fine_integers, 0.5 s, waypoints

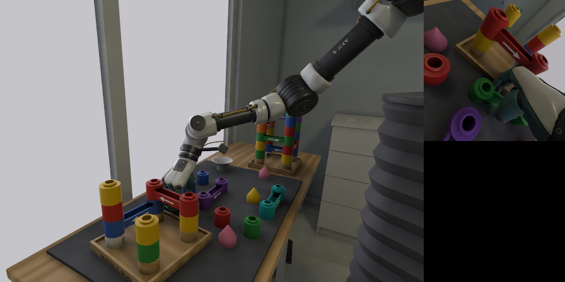R 418 -481 32, 0 0 -100, 87 49 0, 26, tips 15 26 124, 24 67 125, 6 67 125, -10 40 64, -21 40 58. Base. Camera 684 107 410, -51 -82 -27, -85 52 2
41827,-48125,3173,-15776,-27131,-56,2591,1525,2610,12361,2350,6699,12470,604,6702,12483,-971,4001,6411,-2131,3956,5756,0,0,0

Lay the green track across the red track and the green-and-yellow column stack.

41006,-47907,7512,-17055,-26320,-60,1021,1743,5161,11559,2224,5375,12171,600,5382,11973,-965,3993,5954,-2073,3957,5410,14,10,0
